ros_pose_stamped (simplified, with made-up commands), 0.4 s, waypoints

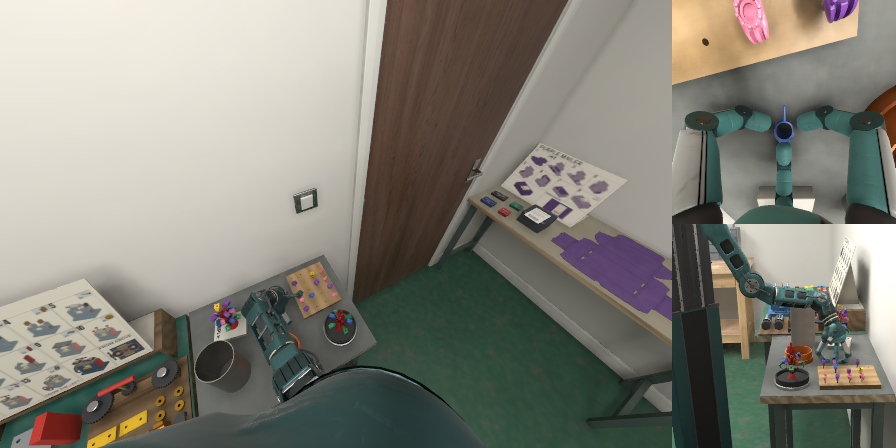R 360 349 -2, 0 0 -100, -100 -9 0, 33, tips 0 -25 136, 22 13 136, -21 12 136. Base. Head 20 47. Camera 105 27 880, 64 23 -73, 34 -94 0
pose: {position: {x: 0.3602, y: 0.3489, z: -0.0022}, orientation: {x: -0.739, y: 0.674, z: -0.002, w: 0.001}}
gripper: {position: 0.0331}
thumb: {thumb_x: 0.0000, thumb_y: -0.0251, thumb_z: 0.1362}
index: {index_x: 0.0217, index_y: 0.0125, index_z: 0.1362}
middle: {middle_x: -0.0211, middle_y: 0.0122, middle_z: 0.1362}
base: {forward: 0.0000, left: 0.0000, turn_left: 0.000}
head: {pan: 0.348, tilt: 0.819}

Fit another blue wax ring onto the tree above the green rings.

pose: {position: {x: 0.3603, y: 0.3489, z: -0.0029}, orientation: {x: -0.739, y: 0.674, z: -0.001, w: 0.001}}
gripper: {position: 0.0224}
thumb: {thumb_x: 0.0000, thumb_y: -0.0187, thumb_z: 0.1362}
index: {index_x: 0.0165, index_y: 0.0098, index_z: 0.1362}
middle: {middle_x: -0.0159, middle_y: 0.0095, middle_z: 0.1361}
base: {forward: 0.0002, left: 0.0000, turn_left: 0.000}
head: {pan: 0.350, tilt: 0.820}
